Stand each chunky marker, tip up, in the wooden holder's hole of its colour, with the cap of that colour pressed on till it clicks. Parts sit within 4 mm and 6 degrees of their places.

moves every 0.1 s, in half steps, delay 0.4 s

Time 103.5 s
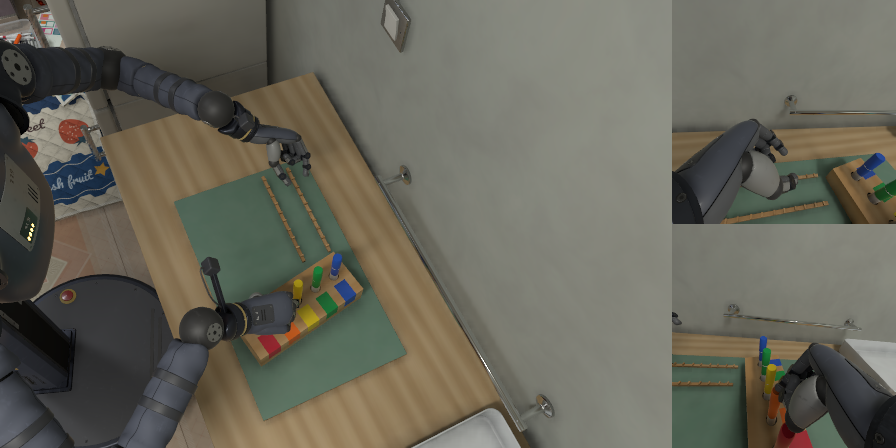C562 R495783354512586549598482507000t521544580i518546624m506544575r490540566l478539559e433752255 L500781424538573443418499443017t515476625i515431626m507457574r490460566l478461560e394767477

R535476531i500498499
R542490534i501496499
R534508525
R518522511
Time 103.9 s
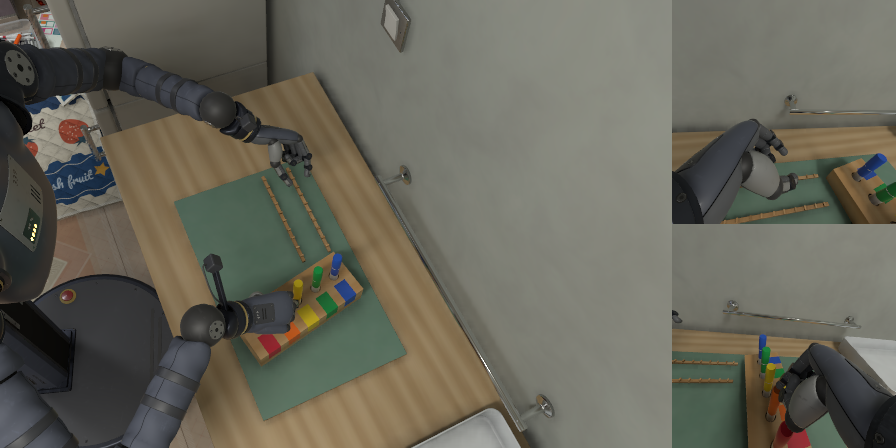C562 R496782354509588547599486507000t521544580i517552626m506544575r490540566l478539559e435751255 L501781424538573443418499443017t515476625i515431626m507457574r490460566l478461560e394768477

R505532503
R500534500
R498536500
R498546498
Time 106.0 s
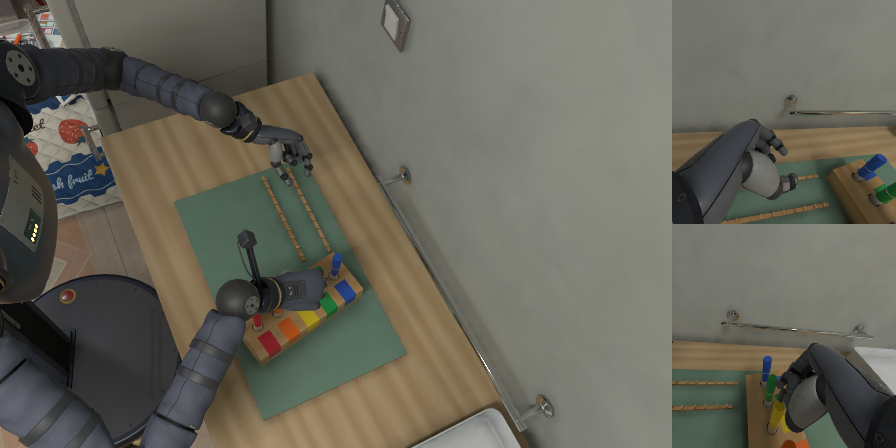C562 R509779365509588547599486508000t521544580i517551625m506544575r490540566l478539559e446751268 L501781424538573443418499443017t515476625i515431626m507457574r490460566l478461560e395768477

R498538498
R498550498
R500556498e492512501
R499558496i499506502
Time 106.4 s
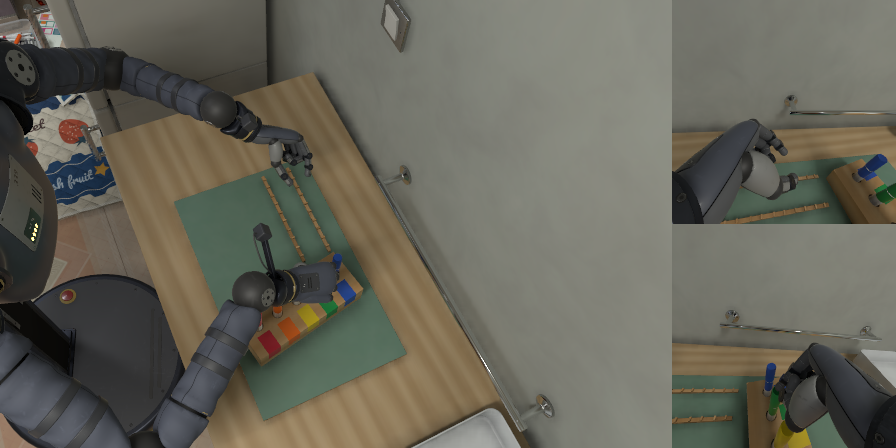C562 R514782369508588547599487508000t521544580i517547624m506544575r490540566l478539559e448753273 L501781424538573443418499443017t515476625i515431626m507457574r490460566l478461560e394768477

Ri498508503
R497558494i498510504
Ri497512504
hold
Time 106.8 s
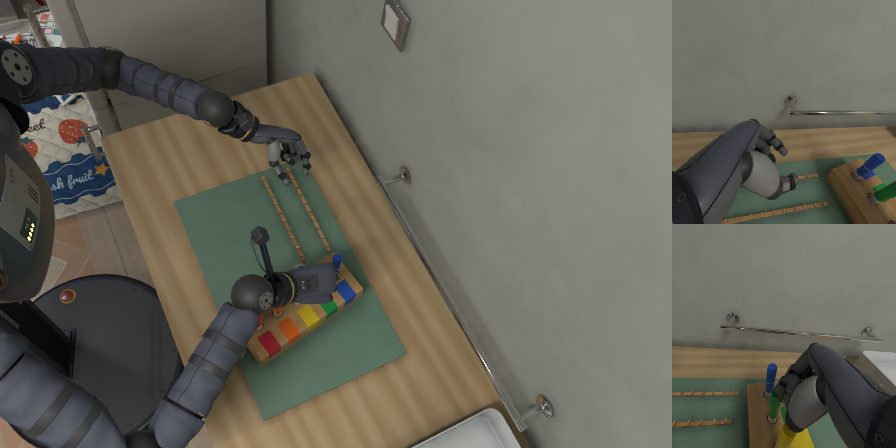C562 R514783370511586549598483508000t521544580i518542622m506544575r490540566l478539559e447754273 L500781424538573443418499443017t515476625i515431626m507457574r490460566l478461560e394767477

Ri498510503
hold
R497558496
R497534496i498508502
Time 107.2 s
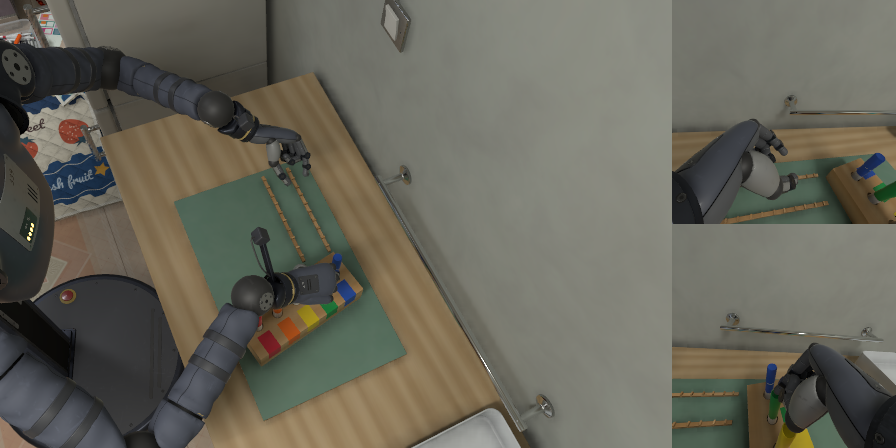C562 R514783370511586550598483508000t521544580i518542622m506544575r490540566l478539559e447754273 L500781424538573443418499443017t515476625i515431626m507457574r490460566l478461560e394767477

R497500496
R511482506i498509503
R525470520i498509502
R535472529i500501500
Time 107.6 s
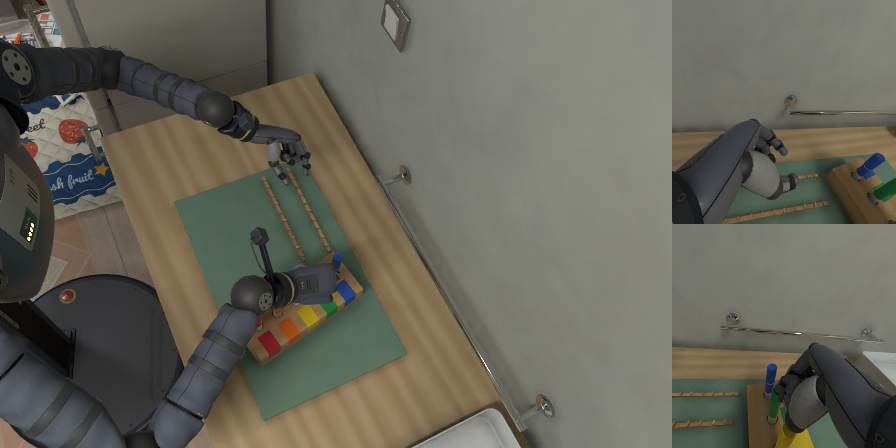C562 R514783370512586550598482508000t521544580i518545623m506544575r490540566l478539559e447754273 L500781424538573443418499443017t515476625i515431626m507457574r490460566l478461560e394767477

R542488534i500497499
R535508527i500497499
R518524513i500501500e504502516
R505532503e499508504
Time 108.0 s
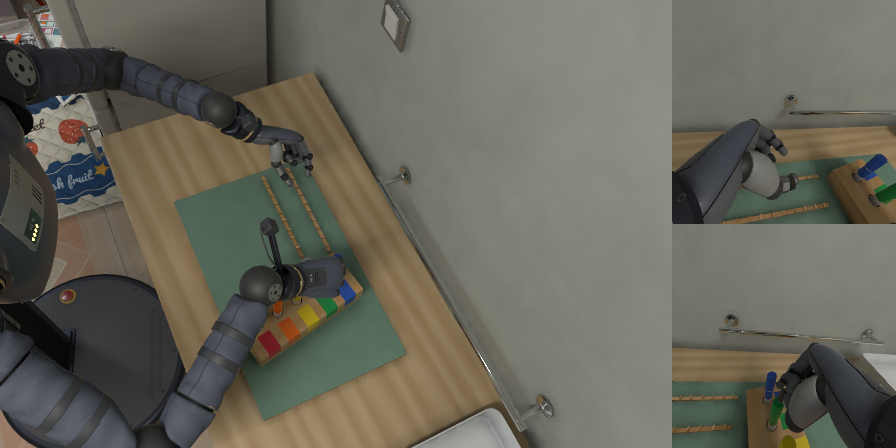C562 R518779372509588547599486508000t521544580i516552626m506544575r490540566l478539559e450752276 L501781424538573443418499443017t515476625i515431626m507457574r490460566l478461560e394768477

R500534498i500502501
R498534500i500502501
R500546498i499502501
R500554498i499502501
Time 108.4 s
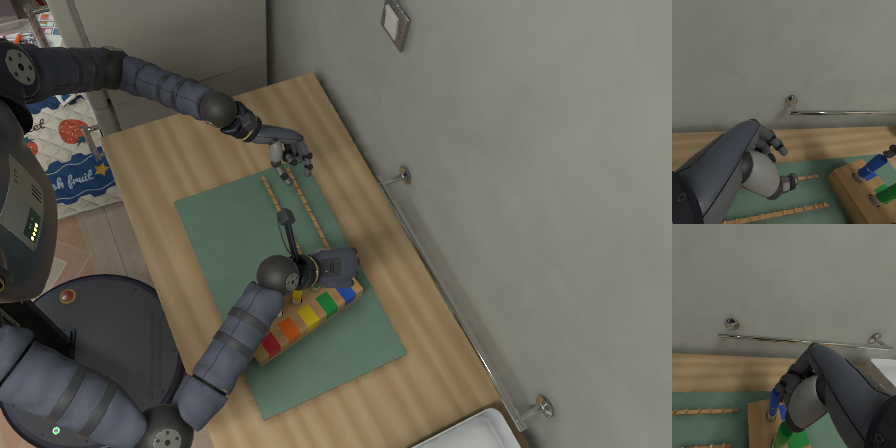C562 R524782377508588547599486508000t521544580i517546624m506544575r490540566l478539559e453751283 L501781424538573443418499443017t515476625i515431626m507457574r490460566l478461560e394767477

R499558496i499503501
R497558496
hold
Ri498507503
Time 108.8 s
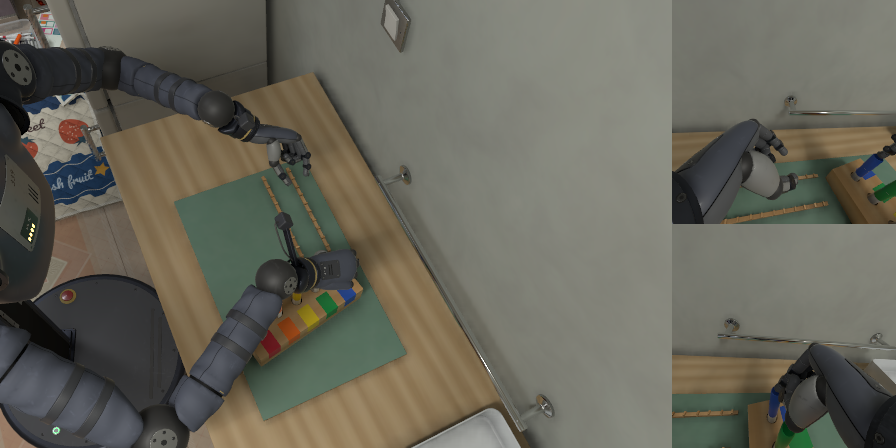C562 R524783377511587549598483508000t521544580i518545623m506544575r490540566l478539559e453753283 L500781424538573443418499443017t515476625i515431626m507457574r490460566l478461560e394768477

Ri498508503
Ri498509503
R497534496
R497500494i498509503
R495466483499502506500i498508503e505476481
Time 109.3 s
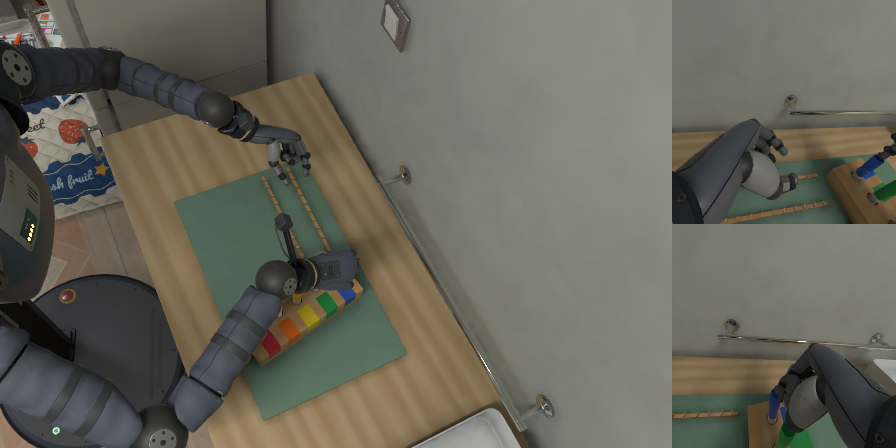C562 R524783377511586549598483507000t521544580i518542622m506544575r490540566l478539559e453753283 L500781424538573443418499443017t515476625i515431626m507457574r490460566l478461560e394768477

R491434467505500505500i498508502
R478432435511498508500i500499500
R469456404516498512500i501496499
R467474392518498513500
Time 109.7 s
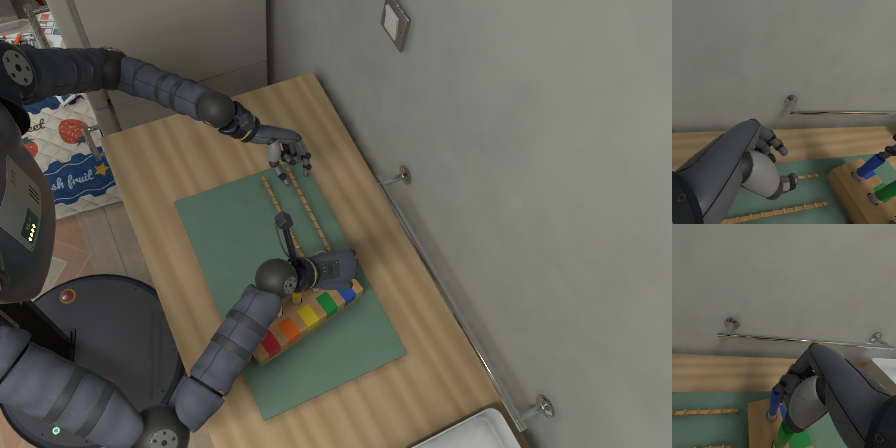C562 R524783377509587548599485508000t521544580i517547624m506544575r490540566l478539559e453752283 L500781424538573443418499443017t515476625i515431626m507457574r490460566l478461560e394768477

R469482393519498515500
R474484413516498512500e448470423
R480488436511498508500i500499500
R488494463
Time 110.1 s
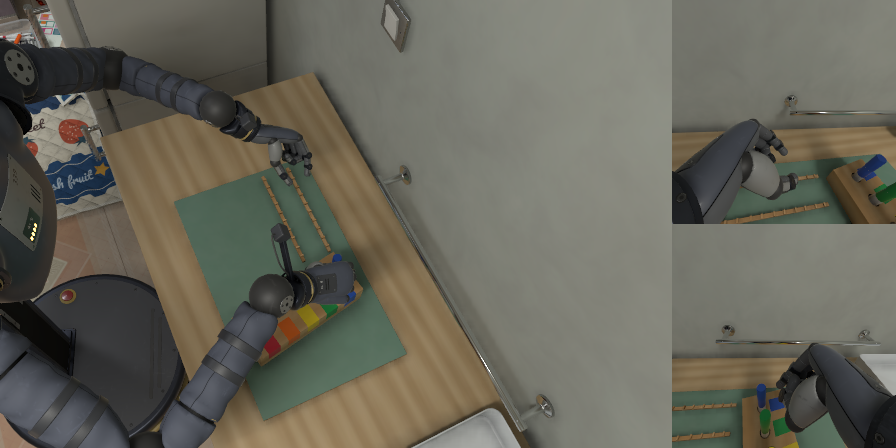C562 R519770364504584554599491507000t521544580i517551625m506544575r490540566l478539559e449746269 L500781424538573443418499443017t515476625i515431626m507457574r490460566l478461560e394768477

R496498486503500504500
hold
hold
hold
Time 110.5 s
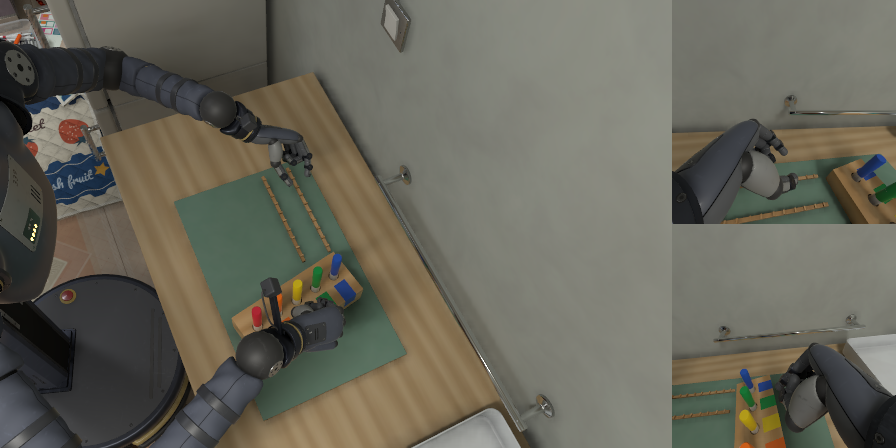C562 R514767345497577563600499507000t521544580i517548625m506544575r490540566l478539559e438741252 L501781424538573443418499443017t515476625i515431626m507457574r490460566l478461560e394767477

Rt500500504i499506502m500500501
Rt499496523i498522505m499502515r500499507l500499502
Rt496476541i498540504m498515536r499505532l501498519
Rt495452538i503545500m498547546r498529551l498516542
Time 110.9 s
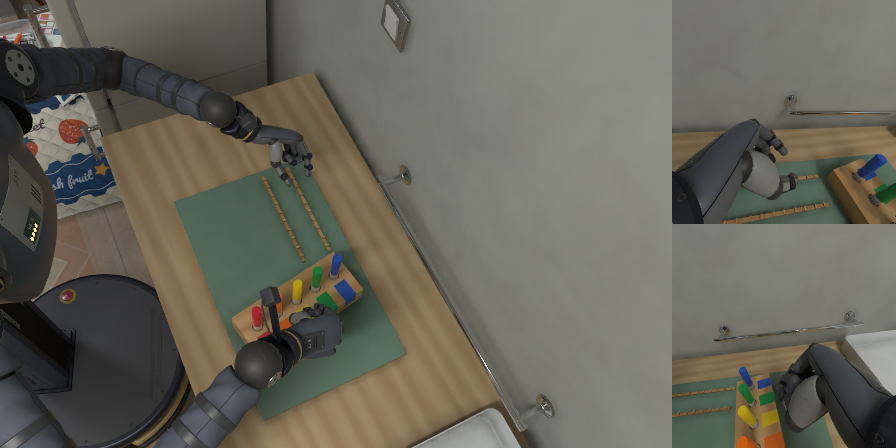C562 R513766343495576564600500507000t521544580i518547624m506544575r490540566l478539559e437740251 L501781424538573443418499443017t515476625i515431626m507457574r490460566l478461560e394767477

Rt496449520i504538496m499558533r496558547l494551544
Ri504523495m500541514r496555524l494563524
Rt499484498i503511497m500522501r501534505l496549501
Rm500509500r501518497l500520494
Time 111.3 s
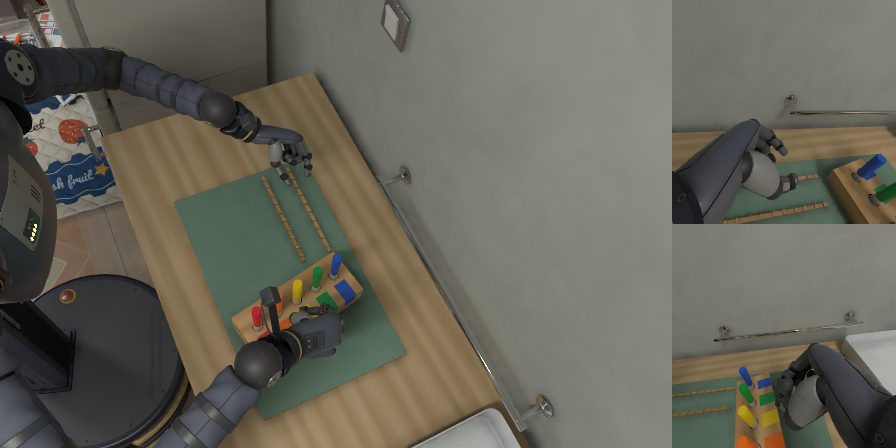C562 R513766343495576564600500507001t520540603i516566629m505545592r490538577l478536565e437740251 L501781424538573443418499443017t515476625i515431626m507457574r490460566l478461560e394767477

Rl500508496
hold
hold
hold
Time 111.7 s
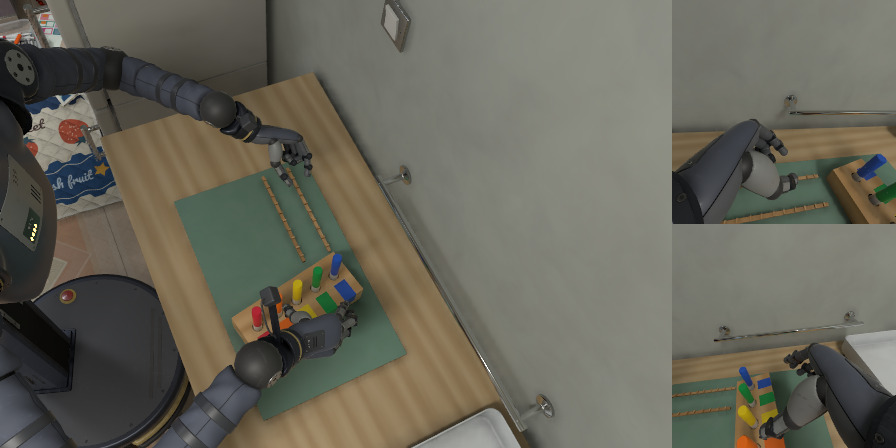C562 R513766343495576564600500507096t515490623i520602625m504601625r486597624l472596606e437740251 L501781424538573443418499443017t515476625i515431626m507457574r490460566l478461560e394767477

hold
hold
hold
hold
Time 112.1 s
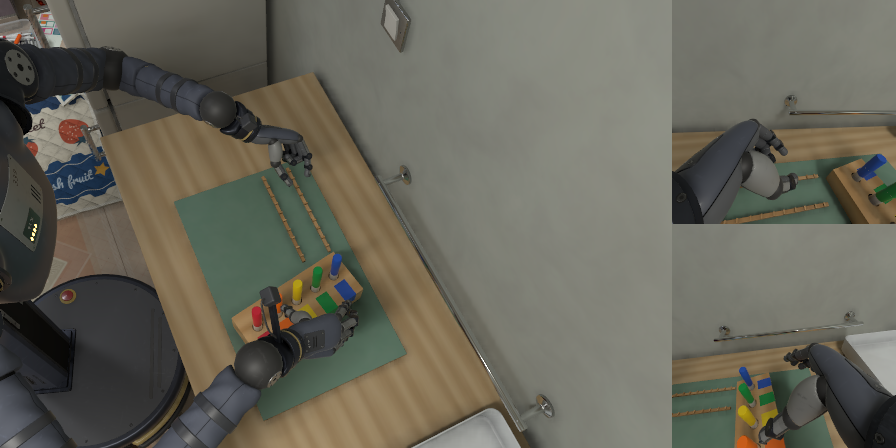C562 R513766343495576564600500507096t515488623i521604625m504606625r487606621l472604602e437740251 L501781424538573443418499443017t515476625i515431626m507457574r490460566l478461560e394767477

hold
hold
hold
hold
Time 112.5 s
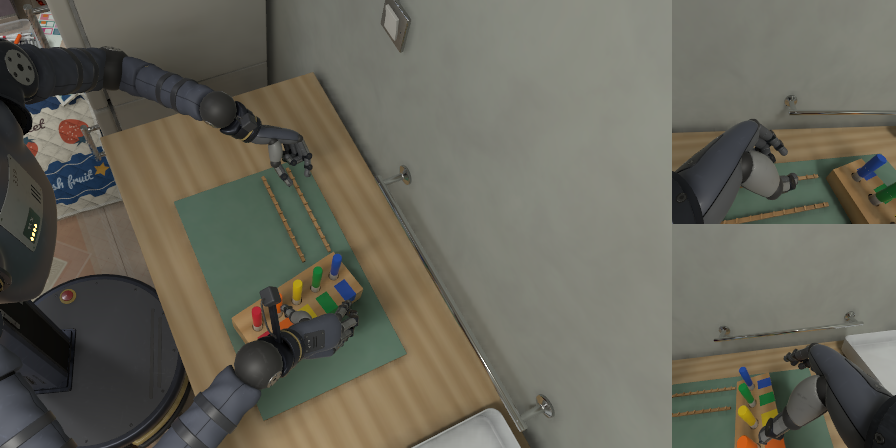C562 R513766343495576564600500507096t515488623i521604625m504606625r487607621l472604602e437740251 L501781424538573443418499443017t515476625i515431626m507457574r490460566l478461560e394767477

hold
hold
hold
hold
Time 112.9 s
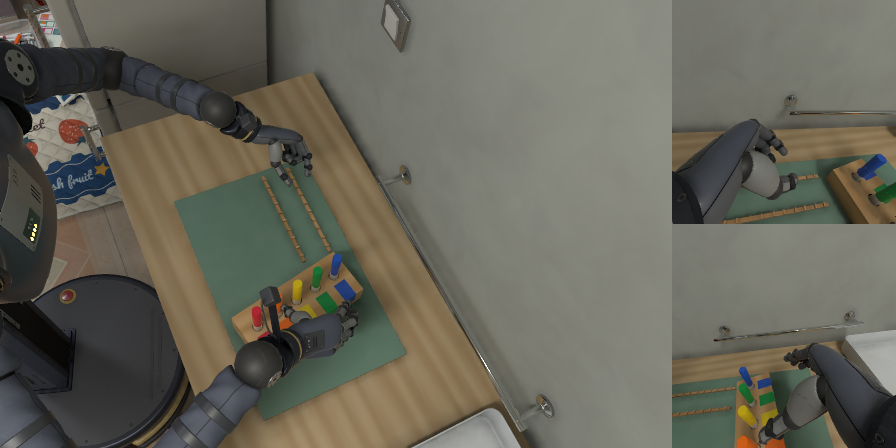C562 R513766343495576564600500507096t515488623i521604625m504606625r487607621l472604602e437740251 L501781424538573443418499443017t515476625i515431626m507457574r490460566l478461560e394767477

done
